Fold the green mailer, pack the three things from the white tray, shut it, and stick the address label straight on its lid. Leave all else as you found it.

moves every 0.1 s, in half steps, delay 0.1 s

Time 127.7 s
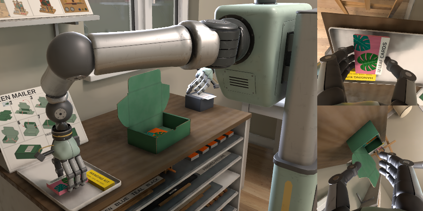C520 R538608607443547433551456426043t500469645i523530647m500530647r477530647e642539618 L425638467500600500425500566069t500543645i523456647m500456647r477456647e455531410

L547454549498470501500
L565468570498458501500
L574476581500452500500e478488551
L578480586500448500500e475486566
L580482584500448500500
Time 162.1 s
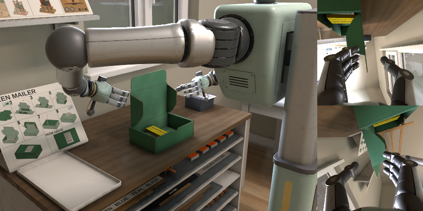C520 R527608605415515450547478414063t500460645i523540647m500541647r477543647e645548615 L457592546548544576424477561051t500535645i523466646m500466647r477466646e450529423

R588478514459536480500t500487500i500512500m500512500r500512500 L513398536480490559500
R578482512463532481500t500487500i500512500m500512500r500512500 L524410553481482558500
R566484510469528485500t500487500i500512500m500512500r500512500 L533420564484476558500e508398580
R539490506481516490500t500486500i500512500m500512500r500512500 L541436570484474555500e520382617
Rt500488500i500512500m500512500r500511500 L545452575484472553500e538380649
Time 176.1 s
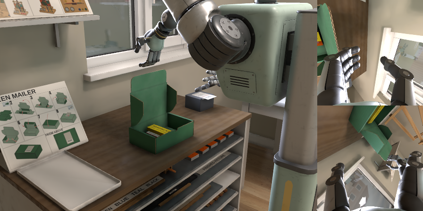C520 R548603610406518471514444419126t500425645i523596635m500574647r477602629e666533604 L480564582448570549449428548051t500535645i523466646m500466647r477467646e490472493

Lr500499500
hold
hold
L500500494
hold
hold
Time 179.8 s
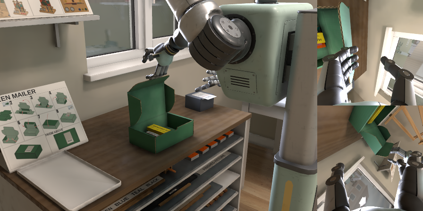C520 R548603610406518471514444419126t500425645i523596635m500574647r477602629e666533604 L488574576442561555456421542054t500536645i523464646m500464647r477464647e495475502

Lm500501499
hold
hold
L496518501m500499500r500498500
L494538502
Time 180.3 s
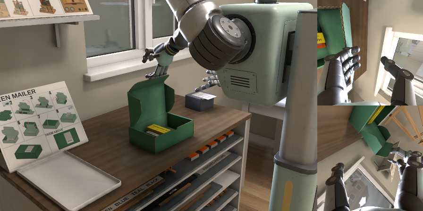C520 R548603610406518471514444419126t500425645i523596635m500574647r477602629e666533604 L488574576442561555456421542051t500536645i523467646m500467646r477468646e495475502

L494548502499500498500i500498501m500498501r500497501e502528527
L496548501497500497500r500496501
L497542500492500491500m500498501
L499536498486500483500i500498500r500497500
L500524497484500482500m500499500r500497500
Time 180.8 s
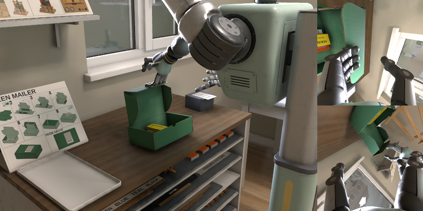C520 R548603610406518471514443419126t500425645i523596635m500574647r477602629e666533604 L487585577445565552453424544052t500536645i523466647m500466647r477466647e494481506

L500518494484500485500
L503512492482500482500m500498500
L508512488476500475500t500501500i500497500m500497500r500495500
L510516487471500469500i500496500m500496500
L510518487470500468500r500495501
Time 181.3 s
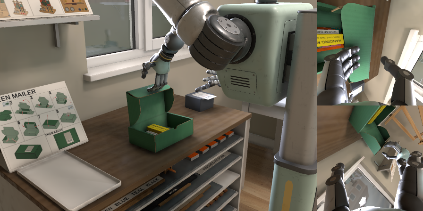C520 R548603610406518471514444419126t500425645i523596635m500574647r477602629e666533604 L488590575458582539440443556052t500536645i523466647m500466647r477466646e485483501

L511520485470500468500t500501500e482518497
L514522486469500466500t500498500i500501500m500501500r500500501e487522506
L514524486469500466500t500499500i500501500m500500501e488530513
L514526483469500466500t500496500i500503500m500503500r500502500e493536519
L516530481470500468500t500491499i500505500m500505500r500504500
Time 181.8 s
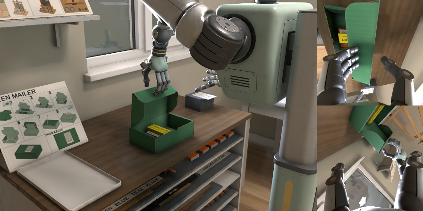C520 R548602610406518471514444419126t500425645i523596635m500574647r477602629e666533604 L492594572484597516429478567054t500536645i523463647m500464646r477464646e479488500

L516530481468500469500t500487497i500507499m500508499r500507499
L513528484468500469500t500488497i500507499m500507499r500507499
L509526489473500471500t500494499
L506518492484500482500t500505502i500502501m500502501r500502501
Lt500507503
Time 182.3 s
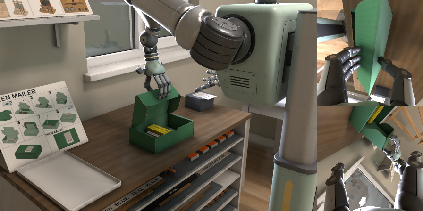C520 R548603610406518471514444419126t500425645i523596635m500574647r477602629e666533604 L496602568517597485429523567040t500526643i523469646m500469646r477469646e481499508

L502504496499500498500t500507502m500503500r500503500
Lt500505501i500503500r500503500
Lt500502500r500503500
R501500502497502500500t500502500i500507494m500498500 L502506496503500503500t500499500r500501500
R512504511485508497500t500505500m500495500 L513514484513500515500t500498500r500502500
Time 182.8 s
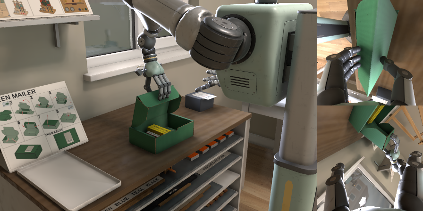C520 R548603610406518471514444419126t500425645i523596635m500574647r477602629e666533604 L497603567520596482430527566047t500534645i523469647m500469647r477469647e481500509

R522510520472514495500t500508500m500492500 L524522472523500527500i500501500m500501500r500501500
R528512526467516492500t500510500m500490500 L528528468531500534500t500497499i500502500r500502500
R527514529465518493500t500510499m500490499 L528532468534498534500t500494498i500504499m500504499r500504499e490486482
R529514531464518491500t500509499m500490499 L529534470534500534500
R527514529464518491500t500507500m500490500 L528536471533500535500t500495499i500504499
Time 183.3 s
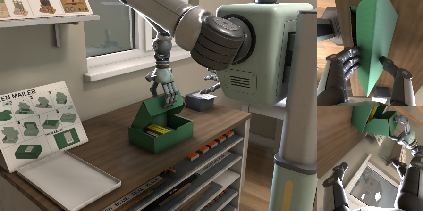C520 R554605616404516479502425434109t500435645i523601631m500562647r477602629e667533604 L503608561498600502427497569045t500532645i523469647m500469646r477469647e476497503

R527514529467518492500t500506500m500489500 L528540471531500534500m500503500
R529514528467518492500t500506500m500489500 L526542472530500532500
R530512529465518493500t500507500m500488500 L523538478525500526500m500502500
R529512528465518493500t500508500m500489500 L518532482520500520500e542538549
R527512529464518491500t500508500m500488500 L517530483514502514500e521554537
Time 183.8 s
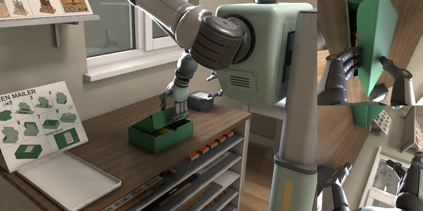C520 R561610625402518489487408464084t500445645i523601631m500546647r477602629e667532603 L509619556470591528434459562045t500532645i523470646m500470646r477470646e485500512

R526512528464518491500t500509500m500488500 L515530484508502506500e500558521
R526512528467518492500t500509500m500488500 L510524487494500492500e475538495
R526512528467518492500t500509500m500488500 L505514490479498478500t500495499i500501500r500501500
R527512529465518493500t500509500m500488500 L503508492473500471500t500499500m500501500
R527512529464518491500t500509500m500488500 L505508490469500466500t500501500i500499500m500499500r500499500
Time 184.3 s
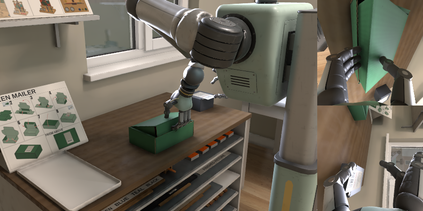C520 R569614634403524499476403499056t500456645i523601631m500529647r477602629e668531602 L512625553470591528433460562043t500532645i523471646m500471646r477471646e483510514

R527510529465518490500t500510500m500495500 L506506492469500466500t500502500i500498500m500498500r500498500
R526508528469516492500t500511500m500495500 L506504495469500466500t500502500i500497500m500497500r500497500
R517506514480510496500t500512500 L506502495473500471500t500501500m500497500
Rt500513500 L505502496479500476500i500498500
Rt500507499 L502504496486500483500
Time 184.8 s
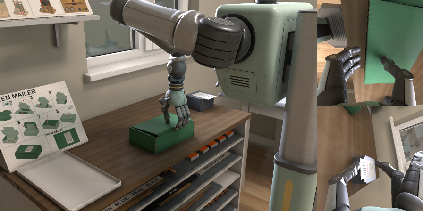C520 R576617641405531504472409531032t500469645i523601631m500518647r477602629e669530601 L514627551499600500427499569049t500535645i523469646m500469646r477469646e472513506

Rt500507498i500501499m500489496r500498502 L500506494492500491500
Rt500502500i500502498m500500499r500500499 L500510494496500495500
Rt500505500m500502500 L500514494
Rt500506498i500501499m500495498r500499500
Rt500512496i500498501m500483493r500498502 L502508496
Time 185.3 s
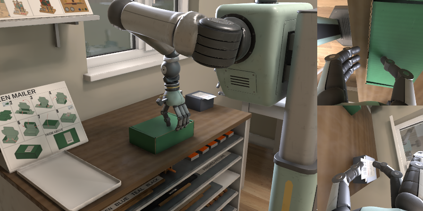C520 R576617641405531504472409531019t500478645i523600631m500515645r477600631e669529601 L514628551508599493428510568049t500535645i523468646m500468646r477468646e471516505

Rt500501500i500503498m500502501r500504497
Rr500503498
Ri500507494r500504496
Ri500504496m500506502r500503497
R497496497t500499501i500502498 Lt500501501
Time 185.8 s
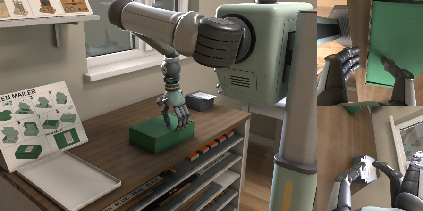C520 R576617641405531504472409531015t500482644i523601631m500515646r477600632e669530601 L514628551507600494428510568049t500535644i523468646m500468646r477468646e471516506

hold
R499496496
hold
hold
hold
L502490496t500504501i500497500m500497500r500497500
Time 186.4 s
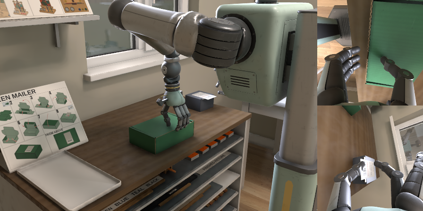C520 R575617641405531504472409531018t500481645i523602629m500517647r477602629e669529601 L514628551507600494428510568049t500535645i523468646m500468646r477468646e471516506

L502474496
L497464497i500497500e503472495
L496464495t500498500i500502501m500502501r500501501
L495470497502500496500t500493499i500506500m500506500r500506500
L487478498505500493500t500490499i500509500m500509500r500509500
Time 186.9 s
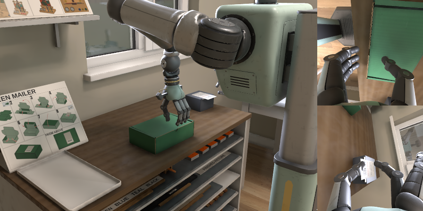C520 R575617641405531504472409531018t500481645i523602629m500517647r477602629e670529601 L514621550508599493428511568053t500537645i523466647m500466647r477466646e471511504

L477484498505500490500t500488500i500511500m500511500r500511500
L467488499507498486500t500498500i500501500m500501500r500501500
L448490500513494476500t500493499i500503500m500503500r500503500
L425490501520490465500t500498500i500502500m500502500
L406488501526490457500t500495500i500505500m500505500r500505500
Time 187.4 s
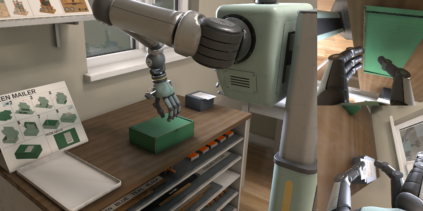C520 R575617641405531504472409531018t500481645i523602629m500517647r477602629e669529601 L505618551524597502428516568035t500527645i523474647m500474647r477474646e462511492

L401488501528490455500t500496499i500502499m500502499r500502499
L413490500524490461500t500499500i500501500m500501500r500501500
L433490502518492469500t500499500
R503500500 L464494501511496482500t500495499i500503500m500503500r500503500
Lt500500501i500501500m500501500r500500501
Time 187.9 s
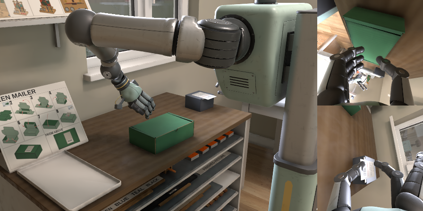C520 R575617641405531504472409531018t500481645i523602629m500517647r477602629e669529601 L482614552554580524430527566029t500524645i523477646m500477646r477477646e449522465

Lt500498500i500501500m500501500r500501500
Lt500501500
R499502498503500503500 Lt500501500
R498522504513500512500
R497542508524498522500
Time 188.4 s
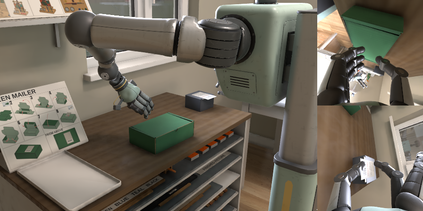C520 R575618642404529505474408529018t500481645i523603629m500517647r477602629e669530601 L482614552555580525430527566026t500523645i523479646m500479646r477478646e449523464

R496554511529496528500
R496554511529496528500e417626529
R495538504524498522500e435604510
R491520502516500515500e461574497
R493512504509500508500e478552493
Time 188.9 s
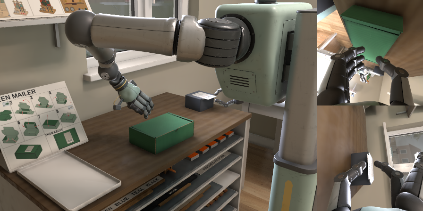C520 R574630645400507506494400506018t500481645i523603629m500517647r477602629e653556608 L482615553555580525430527566027t500523645i523479646m500479646r477478646e449523464

R490504506507500505500e485536495
R486502512504500505500e486530493
R483502517504502505500e486528493
R483502517504502505500e485526495
R483502514503500503500t500502500m500498500e485524495
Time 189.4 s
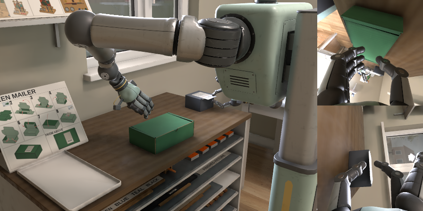C520 R570632649400501507499400501018t500481645i523603629m500517647r477602629e649566606 L482615553555580525430527566027t500523645i523479646m500479646r477478646e449523464

Rt500505500m500495500
Rt500505500
R500498497t500505500m500495500
Rt500505500m500495500
Rt500505500m500495500
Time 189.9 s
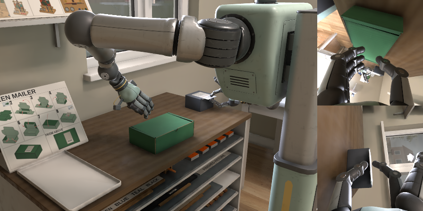C520 R569632650400500507500400501008t500486645i523603629m500512647r477602629e647570606 L482614553555580525430527566027t500523645i523479646m500479646r477478646e449523464

Rt500505500m500495500
R500496497t500505500m500495500
Rt500501499m500498499
Rt500504498i500498502m500493497r500498502
Rt500507496i500494505m500488493r500494505
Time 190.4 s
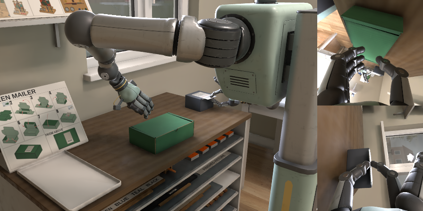C520 R569632650400500507500400501000t500491645i523603629m500507647r477602629e647569606 L482615553555580525430527566027t500523645i523479646m500479646r477478646e449523464

Rt500510495m500484492
Ri500494505r500494505
Ri500494505r500494505
Ri500494505r500493505
R502496499i500493505m500486493r500493505
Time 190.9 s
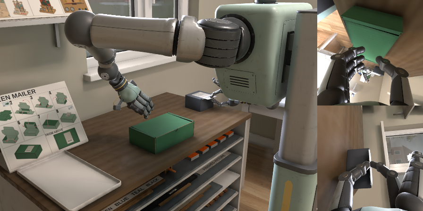C520 R568632650400500507500400501000t500492644i523595636m500505646r477595636e647569606 L482615553555580525430527566027t500523645i523479646m500479646r477478646e449523464

R498484501497500497500r500493504
R497468505494500492500r500493504e529446512
R495460507492500491500i500497502r500494503
R494458508494500492500i500497502r500494503
R491456511494500492500r500494503
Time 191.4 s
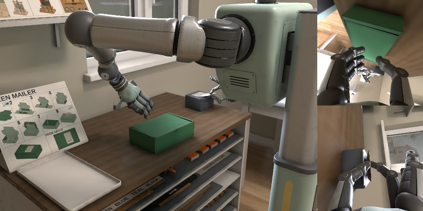C520 R568626651400505506495400505000t500492644i523588641m500505646r477584642e652560608 L482614553555580525430527566027t500523645i523479646m500479646r477478646e449523464

R489454512494500492500
R489450512495500494500r500496502
R484446509495500494500
R476450494495500494500
R466456476496500495500
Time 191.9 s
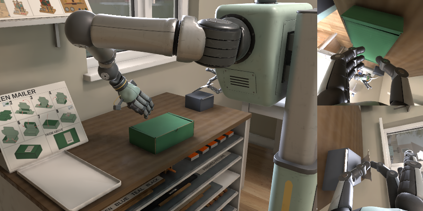C520 R564614654401511506489401511000t500492644i523586642m500505646r477578645e658546608 L482615553555580525430527566027t500523645i523479646m500479646r477478646e449523464

R459472448
R454486424
R452492412
R450494411
R452496412
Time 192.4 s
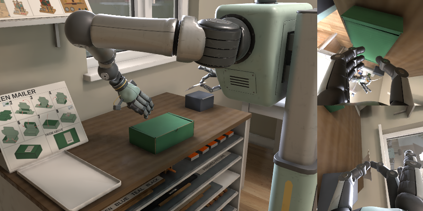C520 R552609637401513506488402512000t500492644i523586642m500505646r477578645e663538606 L482615553555580525430527566027t500523645i523479646m500479646r477478646e449523464

R450498411
R452496412500498500500
R452496412
R452496412
R450496411
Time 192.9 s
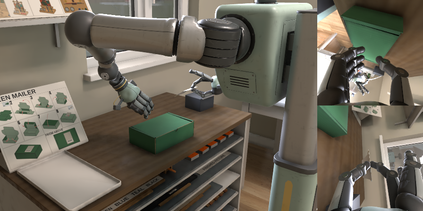C520 R538608614401513505488402512000t500492644i523586642m500505646r477578645e661542607 L482615553555580525430527566027t500523645i523479646m500479646r477478646e449523464

R450496411
R450496411e462542514
R452496412500498500500e455544515
R452496412
R452498412
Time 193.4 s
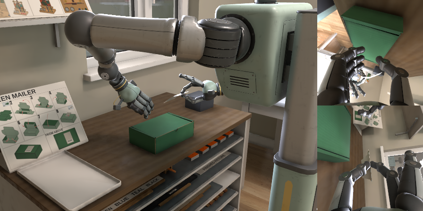C520 R524608590401513504488401512000t500492644i523586642m500505646r477578645e652552610 L482615553555580525430527566027t500523645i523479646m500479646r477478646e449523464

R452496412
R453496411
R456500414499500498500
R466512426495498497500
R483526443491498492500
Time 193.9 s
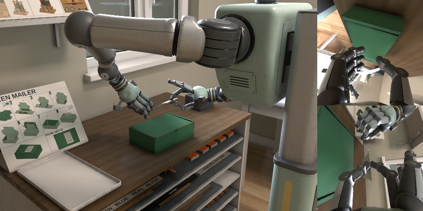C520 R512608567401514504487402513000t500492644i523586642m500505646r477578645e638570609 L482615553555580525430527566027t500523645i523479646m500479646r477478646e449523464

R500538463490500488500e476522494
R510544478487500485500
R512542487484500485500
R512540490484500485500
R511534491484500485500
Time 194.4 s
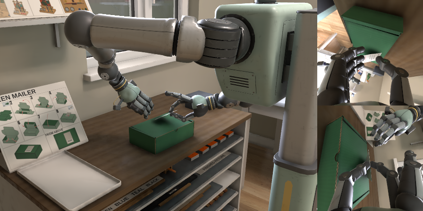C520 R512618560403525502476406523000t500492644i523586642m500505646r477578645e633576607 L482615553555580525430527566027t500523645i523479646m500479646r477478646e449523464

R508526494486500483500
R503514495491500489500
R502504496496500495500
hold
hold
